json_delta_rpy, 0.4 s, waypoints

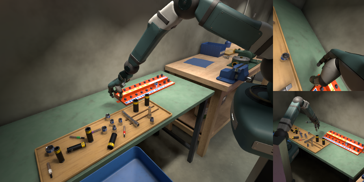R 719 -28 96, 1 -8 -100, 100 4 0, 24, tips 15 20 124, 15 74 126, 6 43 74. Base. Camera 239 556 554, 44 -75 -49, -87 -49 -3

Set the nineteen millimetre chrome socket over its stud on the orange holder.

{"arm": {"position": {"x": 39.8, "y": 142.1, "z": -25.3}, "rotation": {"roll": 4.3, "pitch": 0.5, "yaw": 5.8}, "thumb": {"thumb_x": 0.1, "thumb_y": 0.0, "thumb_z": 0.0}, "index": {"index_x": -0.1, "index_y": 0.4, "index_z": 0.0}, "middle": {"middle_x": 0.0, "middle_y": 0.1, "middle_z": 0.2}}}
